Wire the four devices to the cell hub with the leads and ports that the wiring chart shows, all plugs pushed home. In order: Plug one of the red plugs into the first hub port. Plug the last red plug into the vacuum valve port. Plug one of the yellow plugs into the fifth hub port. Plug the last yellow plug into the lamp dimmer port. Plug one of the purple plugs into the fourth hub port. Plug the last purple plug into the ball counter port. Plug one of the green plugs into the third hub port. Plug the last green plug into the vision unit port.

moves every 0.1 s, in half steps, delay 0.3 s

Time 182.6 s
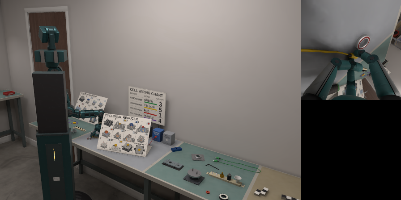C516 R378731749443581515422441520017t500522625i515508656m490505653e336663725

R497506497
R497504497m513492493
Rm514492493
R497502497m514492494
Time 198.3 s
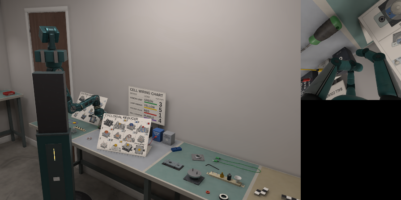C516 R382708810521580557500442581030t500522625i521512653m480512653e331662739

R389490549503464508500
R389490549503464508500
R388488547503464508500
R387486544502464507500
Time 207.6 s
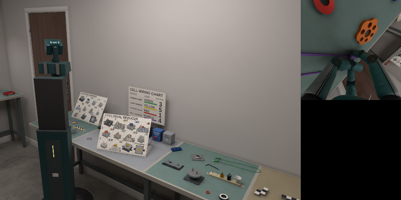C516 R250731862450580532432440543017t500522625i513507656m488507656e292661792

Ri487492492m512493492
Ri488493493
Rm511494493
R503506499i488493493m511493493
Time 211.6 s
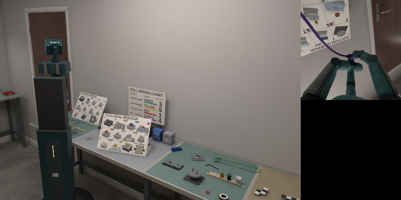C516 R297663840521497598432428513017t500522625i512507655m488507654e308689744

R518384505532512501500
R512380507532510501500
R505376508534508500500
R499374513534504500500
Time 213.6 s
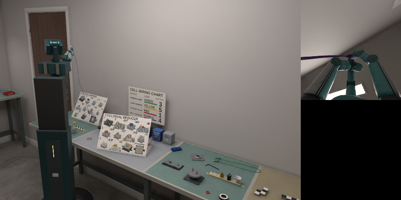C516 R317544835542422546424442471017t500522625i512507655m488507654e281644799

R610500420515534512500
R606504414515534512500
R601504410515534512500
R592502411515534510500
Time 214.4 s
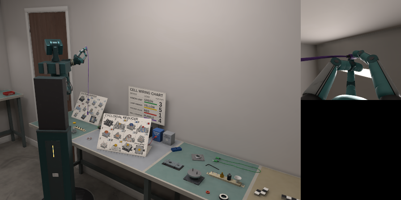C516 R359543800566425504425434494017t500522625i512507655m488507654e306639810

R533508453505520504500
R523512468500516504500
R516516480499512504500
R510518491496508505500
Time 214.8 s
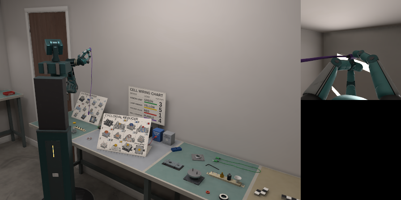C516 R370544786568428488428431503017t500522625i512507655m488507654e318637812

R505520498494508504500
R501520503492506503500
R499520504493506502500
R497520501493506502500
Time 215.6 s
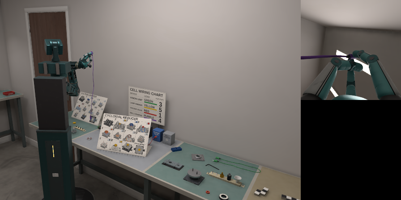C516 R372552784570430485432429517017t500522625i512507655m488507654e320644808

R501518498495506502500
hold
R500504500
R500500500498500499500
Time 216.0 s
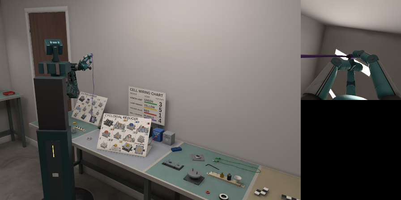C516 R372556784570430485434429523017t500522625i512507655m488507654e320649806

hold
hold
hold
hold
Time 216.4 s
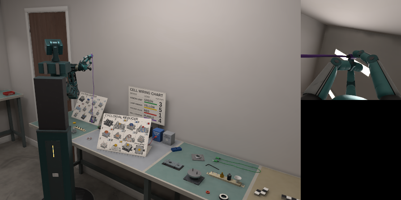C516 R372556784570430485434429524017t500522625i512507655m488507654e320649806

hold
R500502500
R500508500497502501500
R500516500496506500500
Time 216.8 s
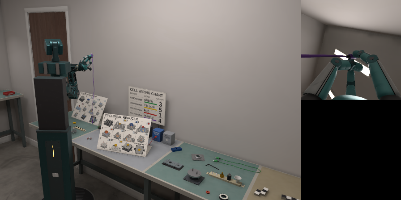C516 R372556784570430485434429524017t500522625i512507655m488507654e320649806

R500520500493506502500
R500520500493506502500
R501520498493506502500
R499520497493508502500
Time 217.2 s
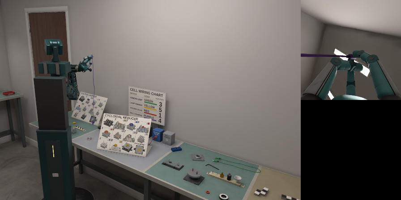C516 R372559784570430486435429528017t500522625i512507655m488507654e320653803

R498518499493506502500
R497518501493506502500
R498518499493506502500
R500518500493506502500
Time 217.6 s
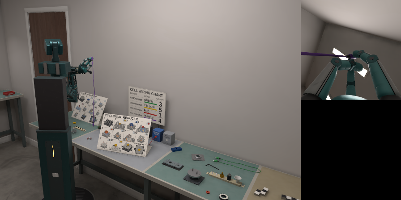C516 R372563784570430486437430535017t500522625i512507655m488507654e320657800

R501520498493506502500
R501520498491508501500
R501520496491508501500
R503520499493506502500
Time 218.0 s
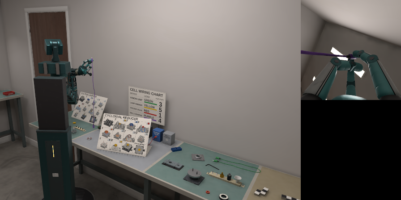C516 R372567783570430487440432541017t500522625i512507655m488507654e320661796

R503520499493506502500
R500520500491506501500
R498518499491504501500
R496518500493504502500
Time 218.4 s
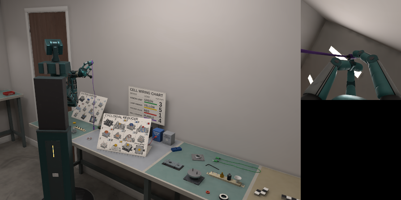C516 R372572783570430487443434548017t500522625i512507655m488507654e321666792

R494518500492504499500
R496516500492504499500
R503518499492504499500
R510520497493506502500
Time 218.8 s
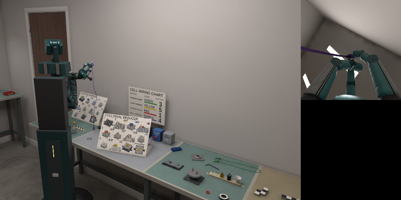C516 R371576783570429490444437554017t500522625i512507655m488507654e320670787

R520524493492508503500
R530528490491508507500
R543534484490510509500
R555538480489512511500
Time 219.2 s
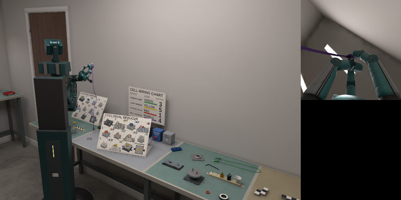C516 R373580783570429491447440560017t500522625i512507655m488507654e322674782

R564544478488514515500
R571552476488514519500
R578562475487512523500
R585570475485512527500
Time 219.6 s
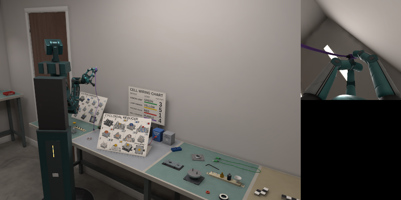C516 R386590778576435490460441570017t500522625i512507655m488507654e328678775

R587578474484510530500
R591586471484510535500
R591592469486508537500
R591596471485508539500
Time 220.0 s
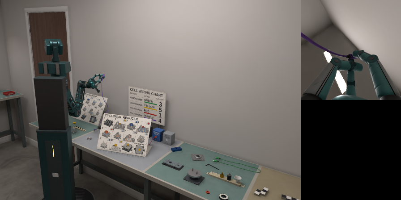C516 R404605772586450489477443579017t500522625i512507655m488507654e334681766

R588600472486506542500
R586602471489502541500
R583604474490500541500
R582604476490498541500
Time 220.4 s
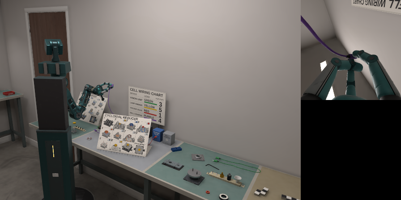C516 R422624766595471488495447585017t500522625i512507655m488507654e339683758

R581604480493496540500
R578606481495494541500
R575610484497490542500
R572612487499488542500
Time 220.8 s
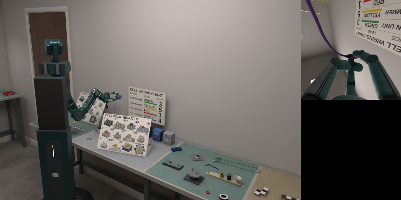C516 R441650760599502490510454588017t500522625i512507655m488507654e344683753

R567614487501488543500
R563614488503486542500
R556610489506486541500
R549606491509486538500
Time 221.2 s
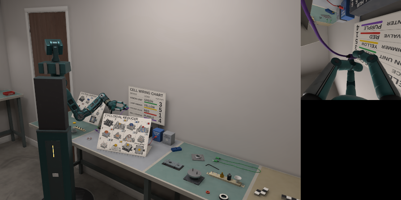C516 R455672757596528496516458589017t500522625i512507655m488507654e351681750

R540596492512486537500
R533588493513486533500
R527574496513488528500
R522560498514488525500
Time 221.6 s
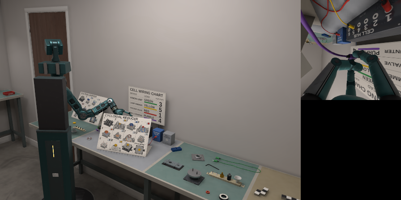C516 R465696755584553508519457588017t500522625i512507655m488507654e359677747

R517542500514490520500
R512530502509492514500
R506516502505496508500
hold
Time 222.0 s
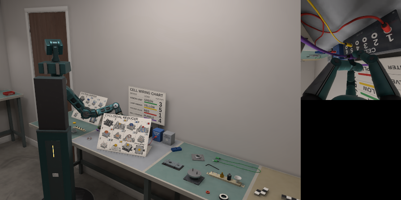C516 R469709754572566520520452585017t500522625i512507655m488507654e367673744

hold
hold
hold
R504504501
R508512501
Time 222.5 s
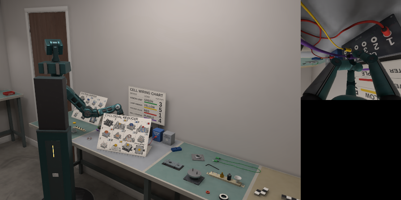C516 R470712755569568523520451585017t500522625i512507655m488507654e369671743

R514522503500498500500
R518530505501496498500
R518532503
R516532502
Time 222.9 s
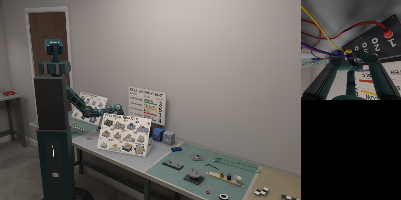C516 R472714755569568523520451585017t500522625i512507655m488507654e371670744

R516524504500498500500
R511516504
R507508503
hold
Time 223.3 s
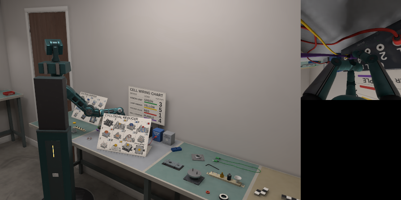C516 R475721756569568525518450585017t500522625i512507655m488507654e374667744

hold
R500500500
hold
R500500500
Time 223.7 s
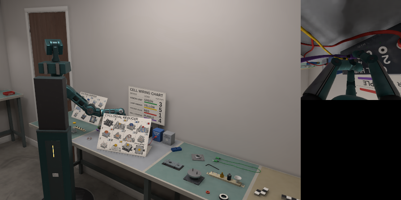C516 R476722756569568525518450585017t500522625i512507655m488507654e375666744

hold
R500500504498502499500
R503500508
R506500511500502500500
R507500509
R507498509
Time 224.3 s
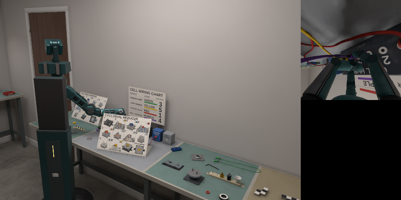C516 R477722757569568524518451585017t500522625i512507655m488507654e376665745

R505498510
R505498510
hold
hold
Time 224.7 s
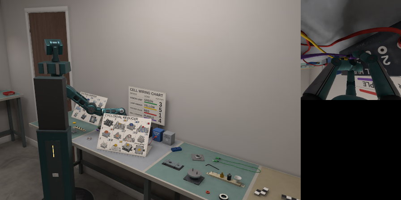C516 R478722758569568524519451585017t500522625i512507655m488507654e378663746

R504500506
Ri506504500m496502500
Ri510506500m493504500
Ri509505499m490506500
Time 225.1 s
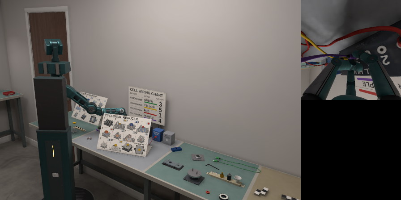C516 R478722759569568524519451585016t500522625i512507655m488507654e378663746

Ri508504500m493504501
Ri501501500m499501500
Ri498499499m502499499
Rm503498499
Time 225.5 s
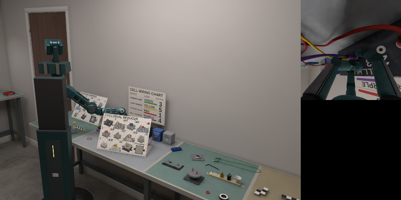C516 R478722760569568524519451585029t500522625i521512654m480511654e378663746

Rm502499499
hold
hold
R496502494
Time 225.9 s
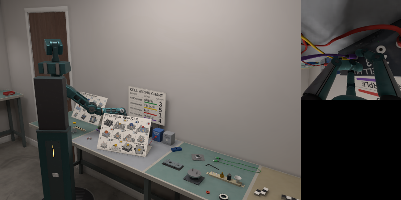C516 R478722759570568524519451585027t500522625i519511653m482510653e378663746

R492502488
R488504482
R486504480500502500500
R486506482
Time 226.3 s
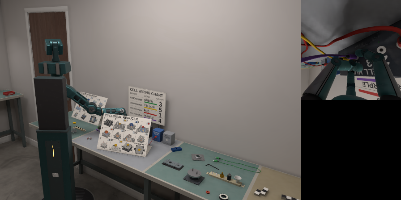C516 R478722758569568524519451585026t500522625i519511653m483510653e377664746

R491504486
R495502492
hold
hold
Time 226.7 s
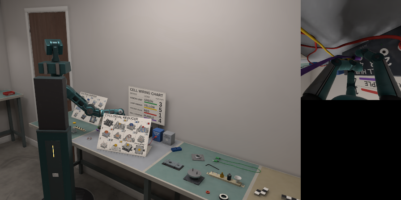C516 R475723755570568523520451585026t500522625i519511653m483510653e374667744

hold
Ri490494500m509495500
hold
Ri491495499
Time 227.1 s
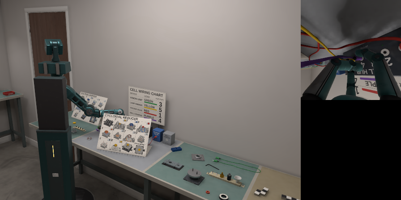C516 R475723754570568523520451585026t500522625i519511653m483510653e374668743

hold
Ri497498499m502499499
Ri496498499m503498498
Ri495497498m504498497
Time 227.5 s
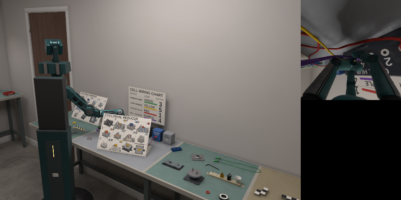C516 R475723754570568523520451585014t500522625i511506653m490506654e374668744

Ri493496497m505497496
Ri493496496m506497495
Ri492496495m507496495
R498500499m508495496
hold
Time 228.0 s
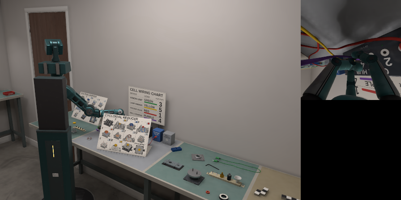C516 R475723754570568523520451585013t500522625i509505653m490506652e374668744

R498500499
R504500506
R508498512
R511494515i499500500m501500500
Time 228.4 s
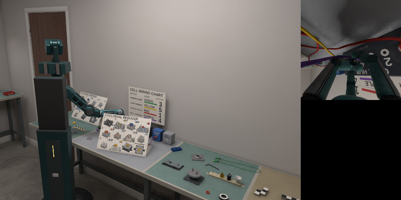C516 R475723754570568523520451585012t500522625i509505653m491505652e374668744

R513492516m501500501
R514494518
R512496518
R512494520i496498499m502499500
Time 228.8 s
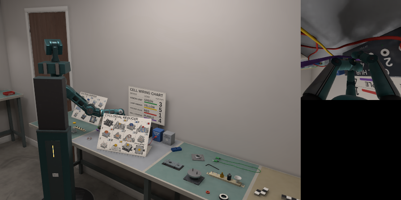C516 R476723755570568523520451585014t500522625i510506653m490506653e376666745

R510494519i495497498
R509494516
hold
hold
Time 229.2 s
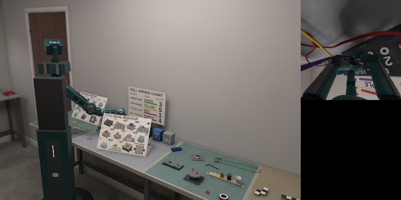C516 R477722756569569522521451585013t500522625i510506653m491505653e377664745

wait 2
R509496516i499499499m501500499
R511498517i498499499m501499498
R511500517i497498498m502499497
Ri496498498
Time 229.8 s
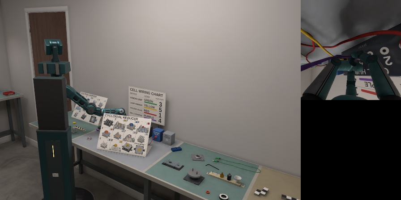C516 R477722756569569522521452585013t500522625i510506653m491505653e377664745

Ri496498498m503498498
R506496511i495497498m505497499
R502498505
R498500499
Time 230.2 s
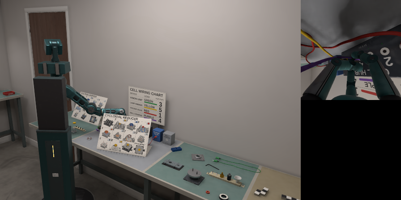C516 R477723756569569522521451585013t500522625i509505652m490506652e377664745

R496500494
R496500494i499499500m502499500
Rm503498499
Ri497498499m505497498
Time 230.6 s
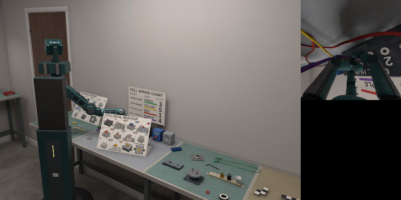C516 R477723756570568523520451585013t500522625i510506653m490506653e376665745

R499500497i496498498m507496496
Ri495497497m508495495
Ri494496496m509495494
R498500499i509505499m491505499
